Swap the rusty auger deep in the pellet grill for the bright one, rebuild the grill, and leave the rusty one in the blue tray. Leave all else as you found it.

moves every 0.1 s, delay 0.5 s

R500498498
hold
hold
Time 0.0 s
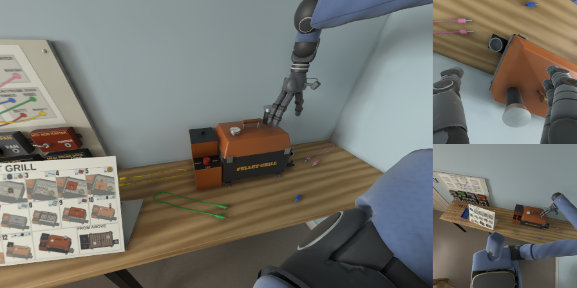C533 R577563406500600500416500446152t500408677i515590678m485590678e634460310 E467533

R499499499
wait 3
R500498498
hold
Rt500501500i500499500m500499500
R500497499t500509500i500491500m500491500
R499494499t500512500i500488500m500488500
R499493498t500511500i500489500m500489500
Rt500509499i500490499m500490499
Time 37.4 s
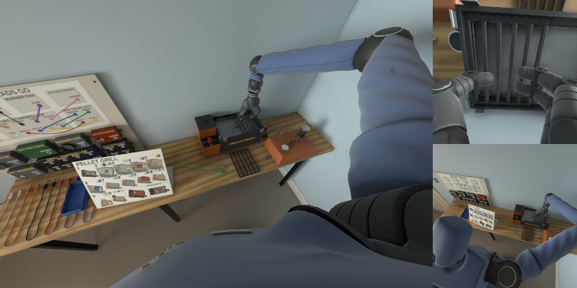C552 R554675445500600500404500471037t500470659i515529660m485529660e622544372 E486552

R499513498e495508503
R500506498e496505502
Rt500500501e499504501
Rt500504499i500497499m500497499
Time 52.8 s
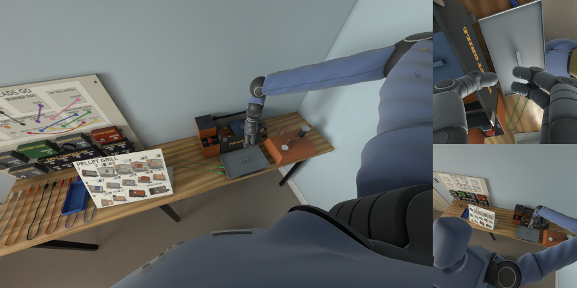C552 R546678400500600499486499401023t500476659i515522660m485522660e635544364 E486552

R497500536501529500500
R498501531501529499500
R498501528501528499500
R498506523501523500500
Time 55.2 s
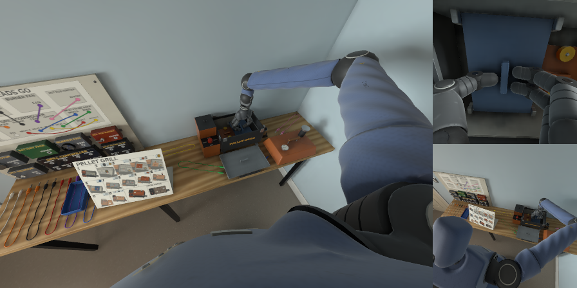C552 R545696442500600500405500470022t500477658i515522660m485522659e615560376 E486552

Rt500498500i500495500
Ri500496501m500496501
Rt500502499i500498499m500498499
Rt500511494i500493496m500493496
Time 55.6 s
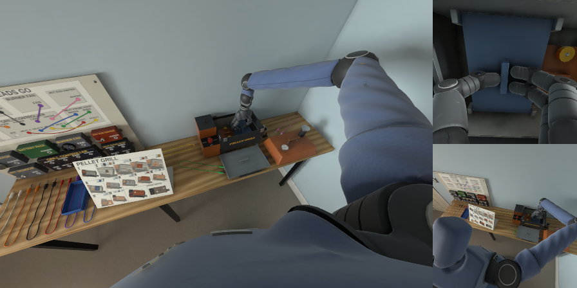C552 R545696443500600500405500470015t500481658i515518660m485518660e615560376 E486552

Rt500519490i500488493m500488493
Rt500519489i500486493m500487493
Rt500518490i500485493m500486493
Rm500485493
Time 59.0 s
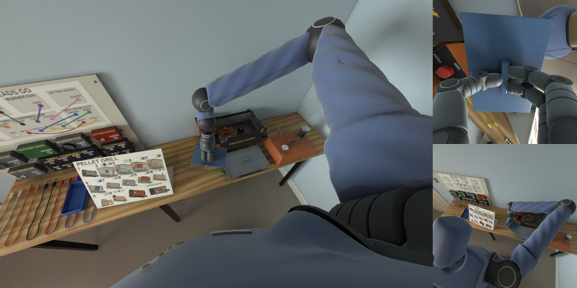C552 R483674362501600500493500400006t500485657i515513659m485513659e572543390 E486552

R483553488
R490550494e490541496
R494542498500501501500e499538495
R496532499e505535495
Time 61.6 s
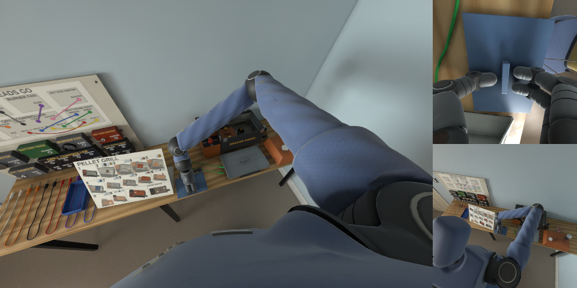C552 R459720344500600500529500404028t500474658i515524660m485524660e541581388 E486552

R500499499t500509496i500493497m500493497
Rt500499500i500499500m500500501
Rt500495503i500502502
hold
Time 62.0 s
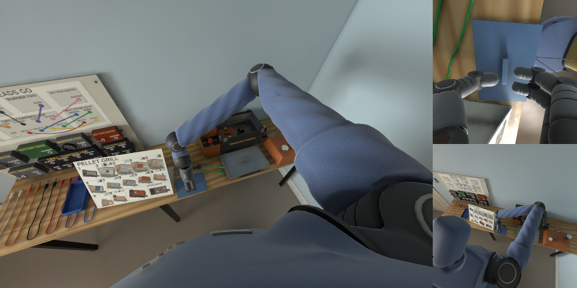C552 R459709344500600500529500404022t500478658i515523660m485523659e543574389 E486552

hold
R499500499
hold
hold
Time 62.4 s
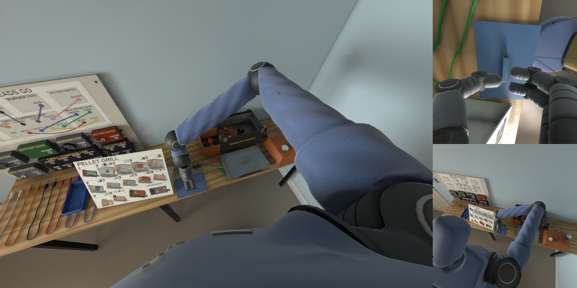C552 R459709344500600500529500404014t500482656i515518658m485519658e543573389 E486552

hold
Rt500497503i500503503m500503503
Rt500484513i500518513m500517513
Rt500461520i500543520m500542520
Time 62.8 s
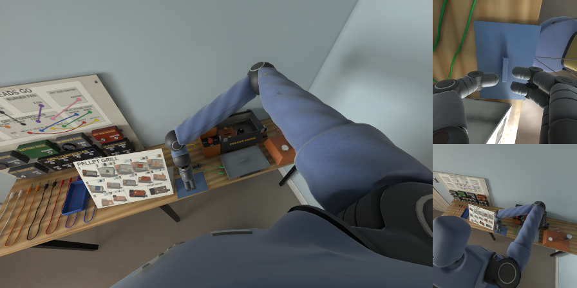C552 R459709344500600500529500404021t500477659i515521660m485521660e543574389 E486552

Rt500440516i500557516m500557516
Ri500551506m500552506
Rt500467498
Rt500486496i500514497m500514497
hold
Rt500497499
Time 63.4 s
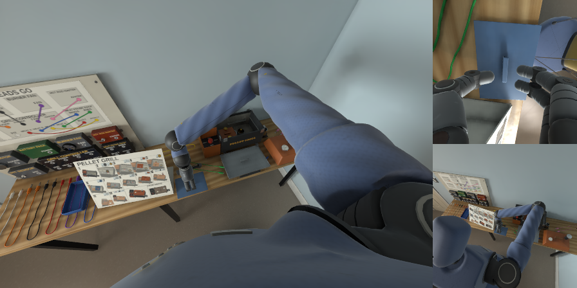C552 R459709344500600500529500404053t500462671i515538673m485537673e543574389 E486552

R500492499t500508500i500492500m500492500
R500479499t500513500i500488500m500488500e504484503
R502471501i500489500m500489500e505478503
R504469504t500509499i500490499m500490499e509477503
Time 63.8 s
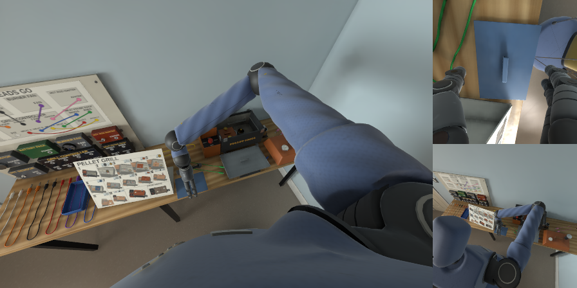C552 R459709344500600500529500404152t500410677i515588679m485589679e543574389 E486552

R507473507500502500500t500507500i500489500m500489500e516480503
R508477511500506500500t500506500i500489500m500489500
R511481513500511500500t500506500i500488500m500488500
R514484517500515499500t500506500i500489500m500489500
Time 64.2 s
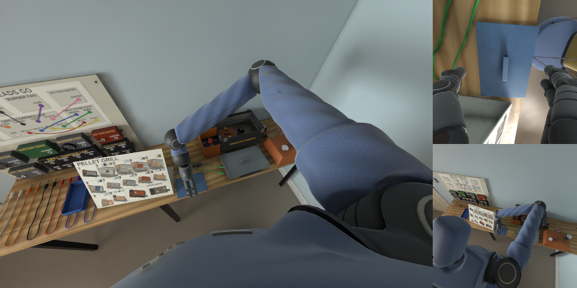C552 R459703344500600500529500404139t500419677i515580679m485580679e544568390 E486552

R515486519500516499500t500507500i500489500m500489500
R516487520500516500500t500508500i500488500m500488500
R517487520500515500500t500509500i500488500m500488500
R517487520500514500500t500509500i500488500m500488500
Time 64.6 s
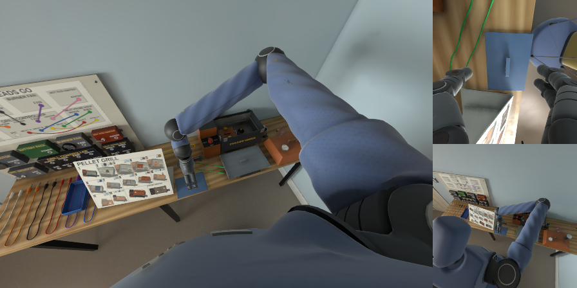C552 R463692349500600500523500403118t500427677i515568678m485568678e551560391 E486552

R517487521500514500500t500509500i500488500m500488500
R517486521500514499500t500509500i500488500m500488500e525488498
R516486520500514499500t500509500i500488500m500488500
R516486521500515500500t500511500i500488500m500488500
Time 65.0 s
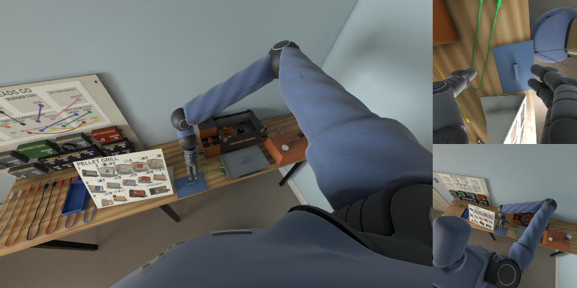C552 R470687358500600500499500400096t500435677i515554678m485554678e563556391 E486552

R517487521500515500500t500512500i500489500m500489500
R517487520500514499500t500512500i500494500m500495500
R517487520501514499500t500512500i500496500m500495500
R517487521501514500500t500512500
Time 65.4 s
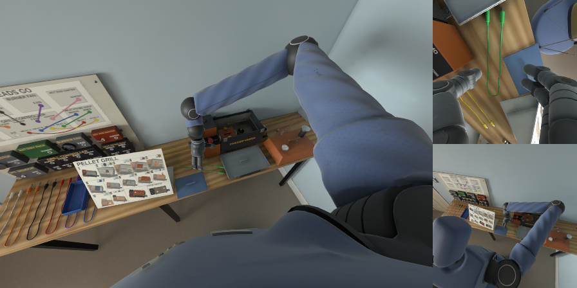C552 R477680367500600500478500403072t500446677i515540678m485541678e574551390 E486552

R516486520500514500500t500503499i500495499m500495499e521493494
R517486521500515500500t500512496i500489497m500489497e520490494
R517486521500515500500t500502499i500498499m500499499
R517487520500514499500t500511498i500495499m500495499e517483494
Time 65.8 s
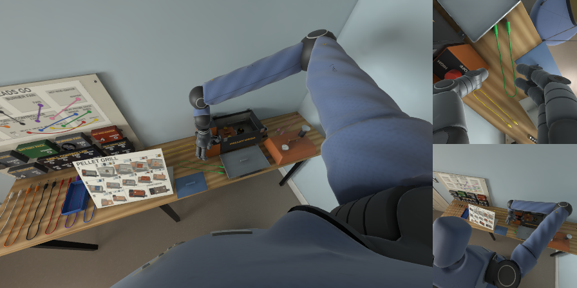C552 R484676376500600499459499409049t500458677i515530678m485530678e582549388 E486552

R517487520501514499500t500499502i500506502m500506502e513478494
R517485521501515499500e514484494
R516485521500515500500i500505501e516492494
R517488520500514500500e516497494
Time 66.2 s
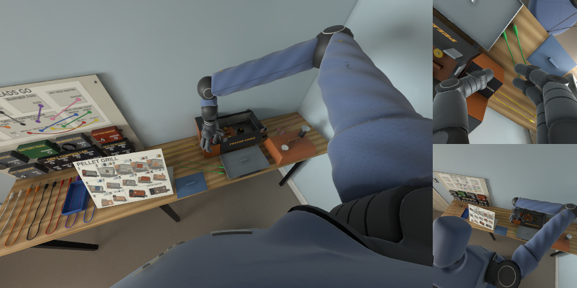C552 R493671387500600500437499422030t500470675i515522677m485522677e594546385 E486552

R518488520500514500500m500501500e517496493
R517486520500514500500e516497493
R517486521500515499500e512490494
R516486521500515499500e506481495
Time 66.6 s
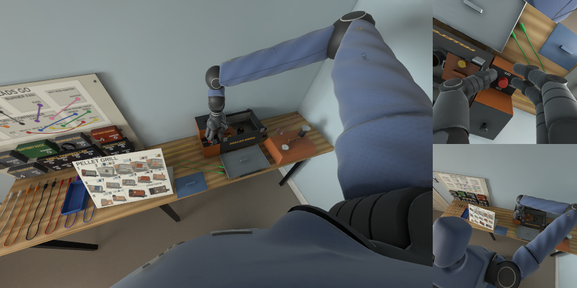C552 R500665395500600500423500436030t500473676i515525678m485525678e598537383 E486552

R516486521501514499500e506483495
R516486520501514500500
R516488519500516500500
R515491517500517500500
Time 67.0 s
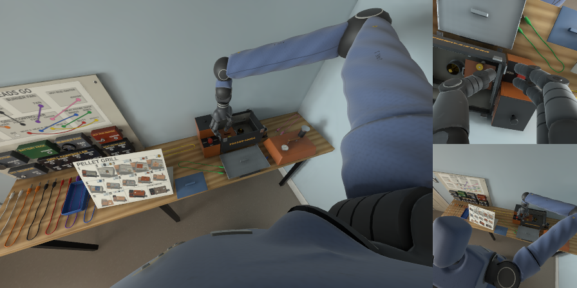C552 R509659406500600499410499457034t500471676i515527678m485527678e606534379 E486552

R512499515501515499500
R511508514501509499500
R508517511
R504524505e498514503
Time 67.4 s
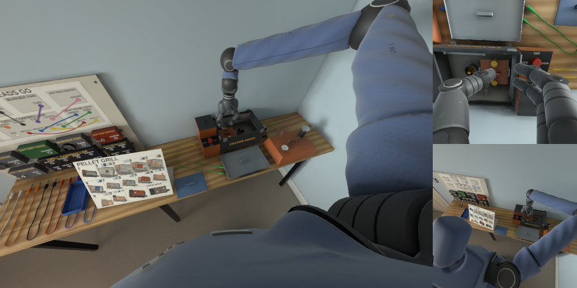C552 R517654416500600500402500478034t500471676i515527678m485527678e611529377 E486552

R501529501500500500500e496515504
R499529499
R499529498
R500529498
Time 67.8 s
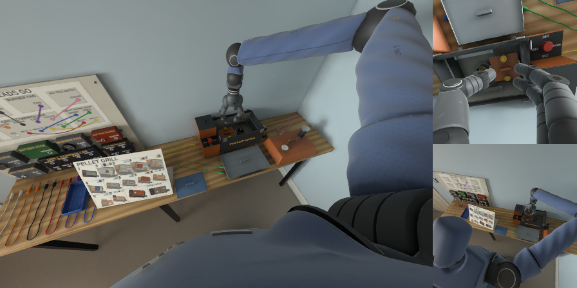C552 R522656423500600500400500496034t500471676i515527678m485527678e612532376 E486552

R499529498e500526502
R499529499e499526502
R499528499e497520503
R499525499e495516503
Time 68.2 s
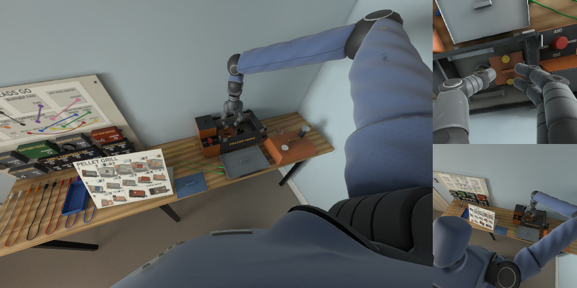C552 R523669424500600499400500496034t500471676i515527678m485527678e610539378 E486552

R499518498
R499509498
R499499499
hold
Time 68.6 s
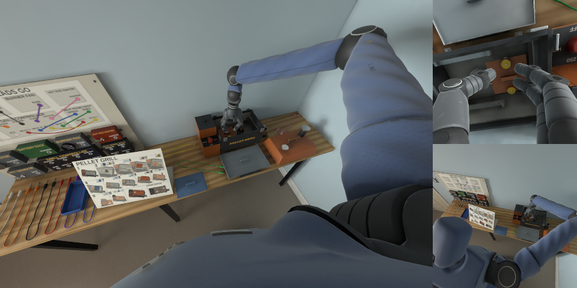C552 R524681424500600499400500496034t500471676i515527678m485527678e608547379 E486552

hold
hold
hold
hold
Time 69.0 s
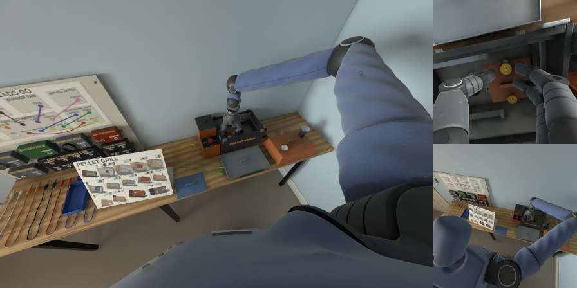C552 R523690424500600499400500496034t500471676i515527678m485527678e607552380 E486552

R499498499
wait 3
R499508499
R499517498501501501500
R499518498
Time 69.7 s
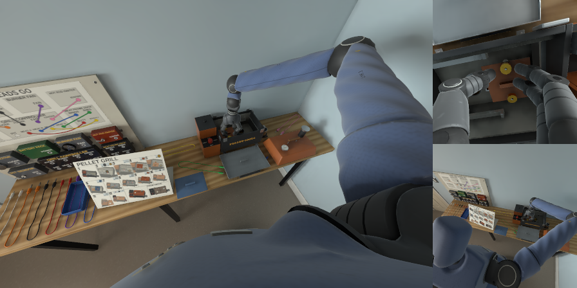C552 R523689424500600500400500496034t500471676i515527678m485527678e607551380 E486552

R500513499t500504500i500496500m500495500
R499506498t500505500i500495500
Rm500495500
Rt500505500i500495500m500495500
Rt500505500i500495500m500495500
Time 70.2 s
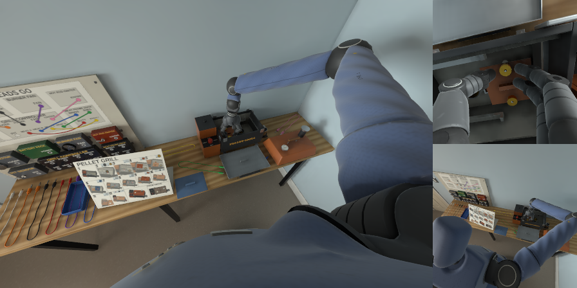C552 R523694423500600500400500497034t500471676i515527678m485527678e607555380 E486552

Ri500495500m500495500
Rt500499500i500495500m500494500
Ri500499500m500498500
Rt500510496i500493497m500493497
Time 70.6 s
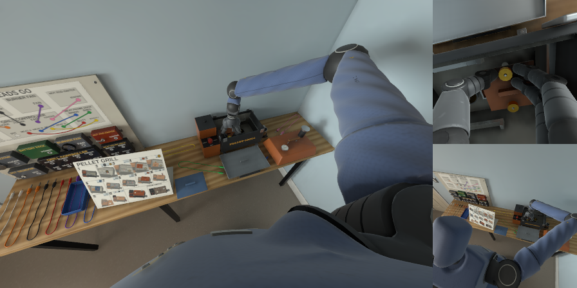C552 R523697423499600500400499497025t500476676i515523678m485523678e607557380 E486552

Rt500521492i500487495m500487494
R500499499500498500500t500528488i500482492m500482492
R499498499500492500500
R499498499500485500500i500481492m500482492e493495504
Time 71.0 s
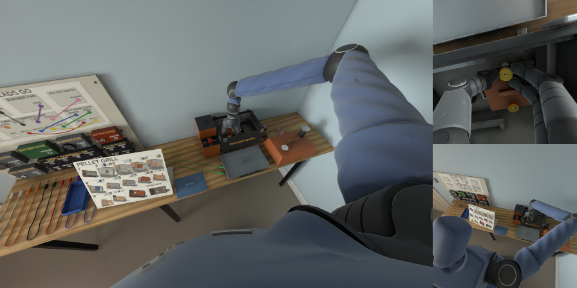C552 R523697423499600500400500497018t500478677i515519678m485519679e607557380 E486552

R498498499500478500500
R498498499500474500500t500524489
R499498499500474500500
R499498498500476500500t500518492i500486495m500486495
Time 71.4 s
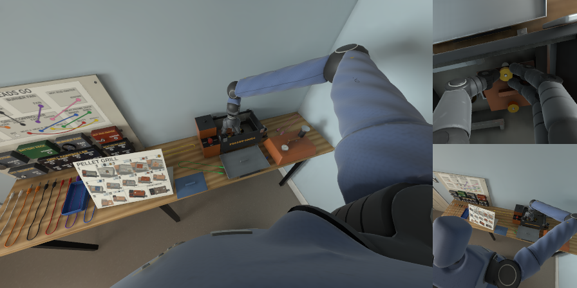C552 R523697423499600500400499494014t500481676i515517677m485517678e607556380 E486552

R499498498500486500500t500506498i500495499m500495499
R499498498500495500500t500499500i500501500m500501500
Rt500498500i500502500m500502500
hold
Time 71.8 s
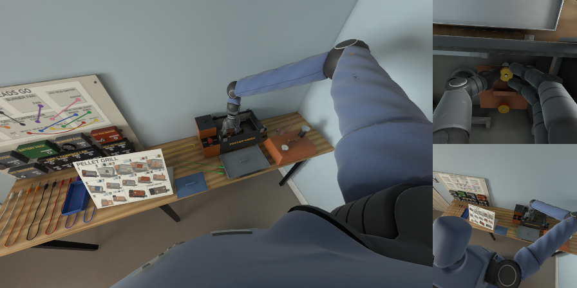C552 R523697424500600500408500461014t500481676i515517677m485517677e605553381 E486552

hold
R499499497501501500500i500501500
R497498488501505500500e502500500
R494497482500510500500
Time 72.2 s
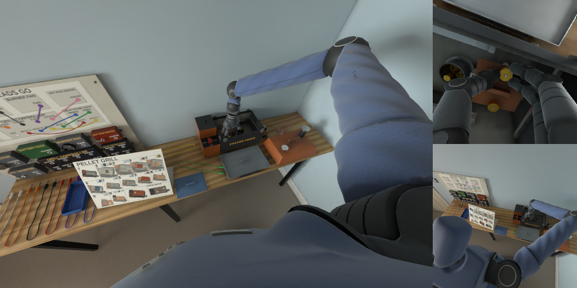C552 R523697423500600500416499445017t500478676i515518678m485518678e604552381 E486552

R489497500500512500500
R488498522500512500500t500506498
R499498525500512500500t500508498
R515499512500512500500t500509497
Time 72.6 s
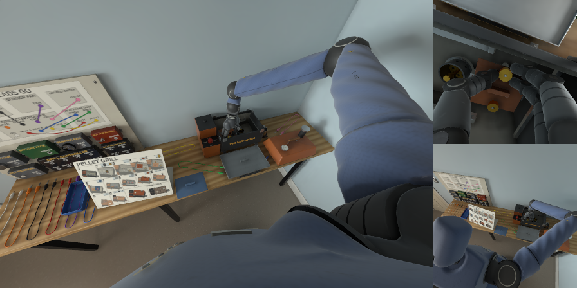C552 R523697422500600500415500448022t500475677i515520678m485519678e605551381 E486552

R520499488t500503499m500501499e522501491
R517499471t500501500i500493498m500500499e521499492
R500499472t500499501i500489497
R486500483499500499500i500495499
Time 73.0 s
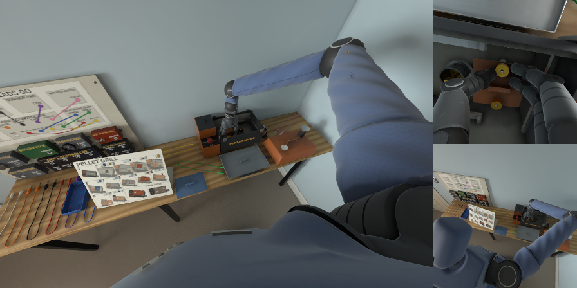C552 R521697427500600500407500464021t500477676i515521678m485519678e602553382 E486552

R480499509i500499500m500492498
R484498529t500499501i500502501m500498500
R498498528t500503499
R514499513t500506498m500501500e507500497
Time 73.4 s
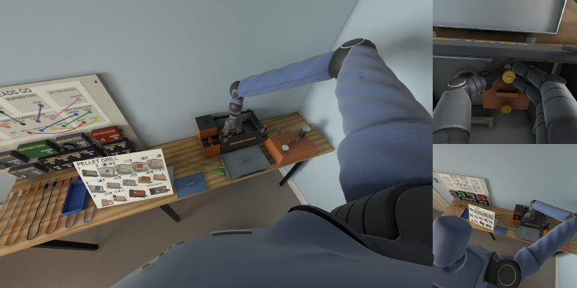C552 R526696421499600501405499470023t500480675i515522678m485529679e609553379 E486552

R521498488m500501500e520496492
R517498470i500494498
R500500471i500489497
R487500482t500499501i500495499m500493499
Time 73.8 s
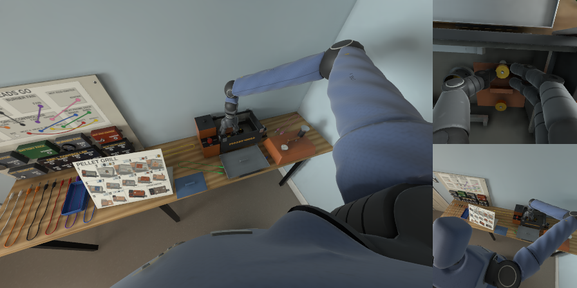C552 R521697427500600499404500470022t500476677i515521678m485520678e602554382 E486552

R485499492t500499500i500499500m500492498
Ri500501501m500498500
Rt500499500i500502500
R500498499
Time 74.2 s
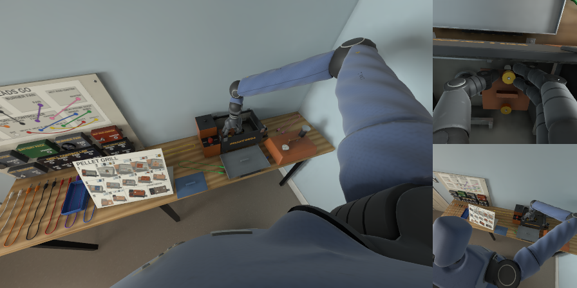C552 R526696420499600500404499471025t500478676i515523678m485529679e609552379 E486552

R499498502i500501500m500501500
R493498517
R490498530e479500508
R500498527t500505499
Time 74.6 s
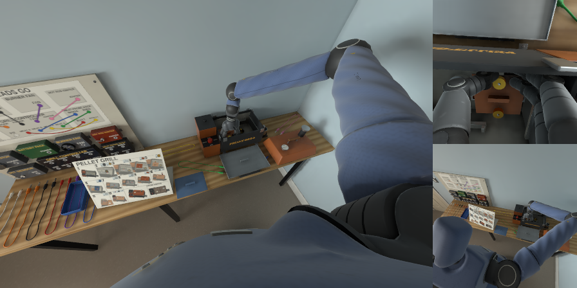C552 R522696418500600500404500470021t500477676i515521678m485521678e607553380 E486552

R515499512t500507498
R521500487
R516498470t500501500i500494499
R499499472i500490497m500499500
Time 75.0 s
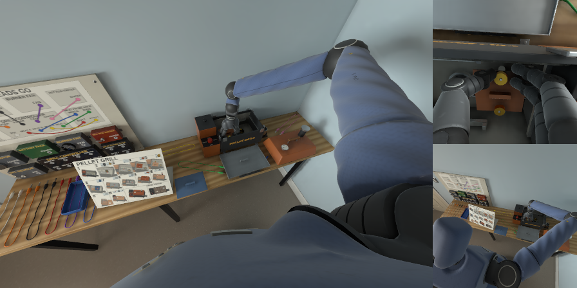C552 R521696423500600500404500471028t500471678i515522678m485521678e604554381 E486552

R485500484i500496499m500492499
R479499509t500499500i500499500m500492498e476501511
R484498528m500498499
R499497528
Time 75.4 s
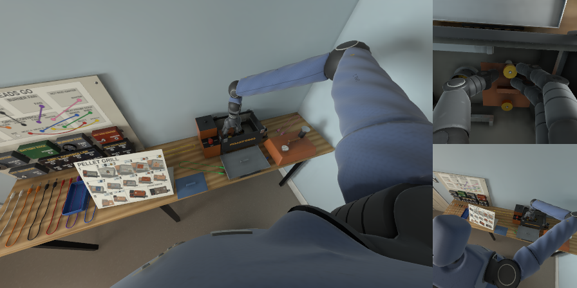C552 R526697422499600500404499471027t500478676i515525679m485529679e610554379 E486552

R515499512t500507498m500501500
R521499487t500503500
R517499470t500501500e524499489
R500500471i500490497e507501497
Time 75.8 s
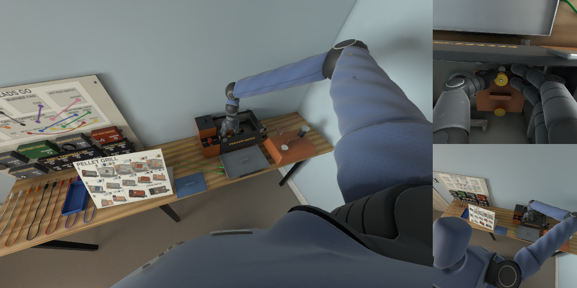C552 R520695425500600500404500471027t500471678i515521678m485520678e602552382 E486552

R485500484500500499500i500496499e488502505
R479499509i500499500m500492499
R484498529i500501500m500498500
R500498528i500501500
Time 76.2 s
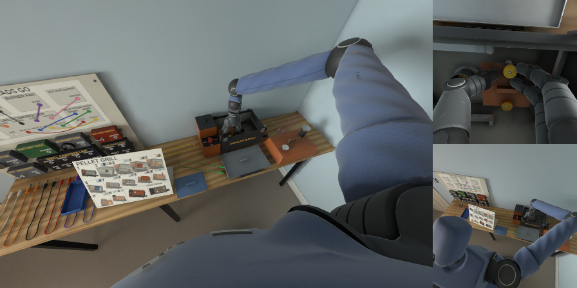C552 R526696422499600500404499471027t500478676i515524679m485529679e609552379 E486552

R515498513t500507498m500501500
R521498487t500502499
R517498470
R500499471i500490498e507499497
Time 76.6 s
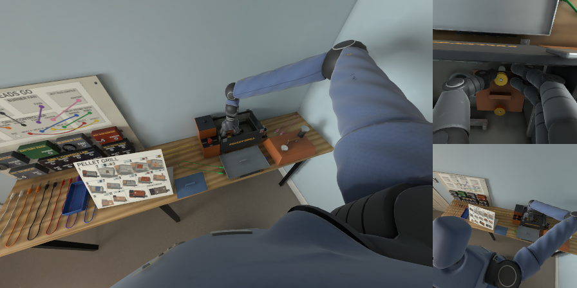C552 R520698425500600500404500471027t500471678i515521678m485521678e602555382 E486552

R485500484i500496499m500492498
R479499510i500499500m500492498
R485498528t500500501m500498500
R500498527
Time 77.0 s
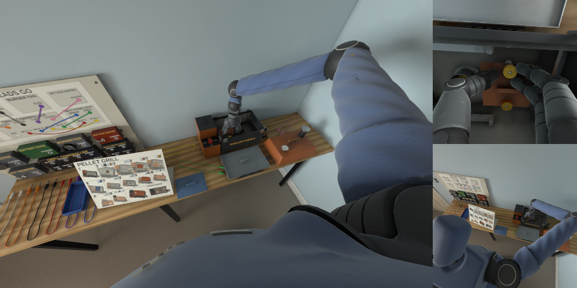C552 R526697422499600500404499471027t500477676i515525678m485529680e610555379 E486552

R516499512t500507499
R521498487t500502499
R517499470
R500500472i500490498
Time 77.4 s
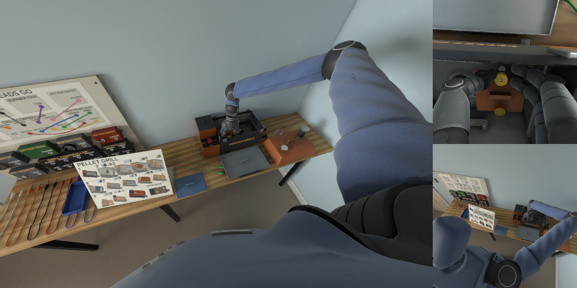C552 R520697425500600500404500471027t500471677i515521678m485521678e602555382 E486552

R485500484i500496499e487500506
R479499509i500499500m500493498e476499510
R485498528m500498499e477502509
R500497528e492502503
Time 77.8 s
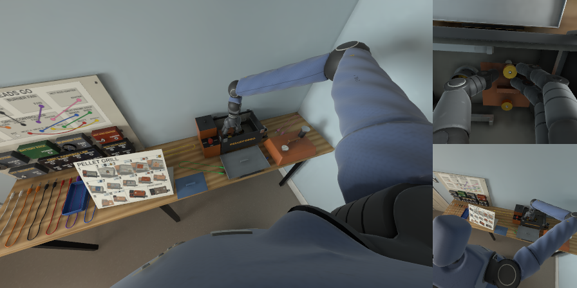C552 R526697422499600500404499471027t500477676i515525679m485528680e610555379 E486552

R516499513t500507499m500501500e508500497
R521499487t500502500e522500491
R517498470e523501491
R500499471i500490497e508504497
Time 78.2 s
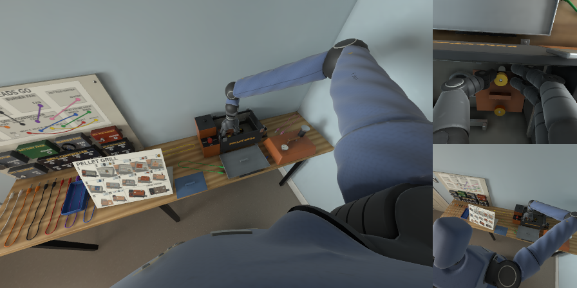C552 R520696425500600500404500471027t500471678i515521678m485521678e602554382 E486552

R485500485i500496499m500493499e490504504
R479500509i500499500m500493499e479504508
R484498529m500498499e476502510
R500498527i500501500m500499500
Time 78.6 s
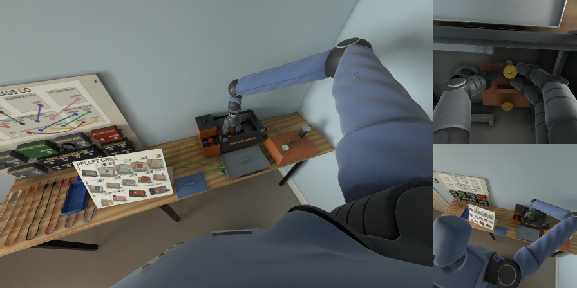C552 R526696422499600500404499471027t500477677i515525679m485528679e609553379 E486552

R516498511t500506498
R522497487t500502499
R517499470t500501500i500496499
R500499472t500499500i500491498e507500497
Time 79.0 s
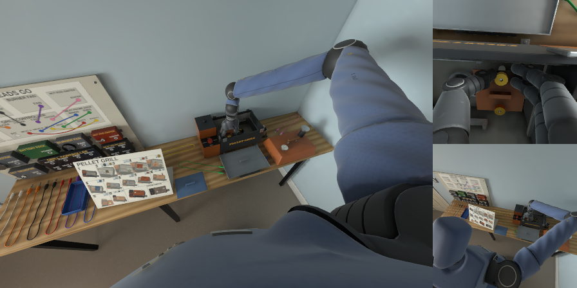C552 R520696425500600500404500471027t500472678i515521678m485521678e602553382 E486552

R485500486m500492498
R478499511i500499500m500493498
R485500528m500498499
R500497527
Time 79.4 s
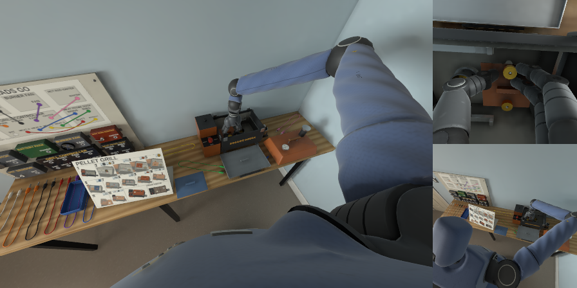C552 R526695422499600500404499471027t500478676i515525679m485529680e609552379 E486552

R517499511t500507499m500501500
R522497487t500503500
R517498470t500501499i500494498m500497499
R500499472t500503499i500488497m500495499e507499497
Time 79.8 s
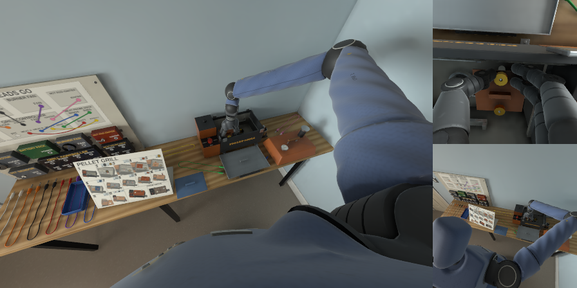C552 R520697425500600500404500471028t500471677i515521678m485521678e602554382 E486552

R485500486t500499500i500498499m500492498e488500505
R479498511m500494499e478502509
R485498528i500502501m500500501e477502509
R499497525
